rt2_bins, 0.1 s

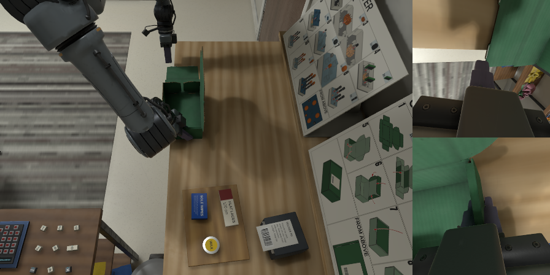R 267 -117 807, 54 2 -84, 3 -100 0, 13. L 169 285 807, 4 -43 -90, 3 -90 43, 0. Base. Camera 316 -733 1831, 2 51 -86, 100 -1 1

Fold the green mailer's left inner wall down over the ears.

0 128 128 128 128 128 128 244 127 127 117 122 128 127 255 128 128 128
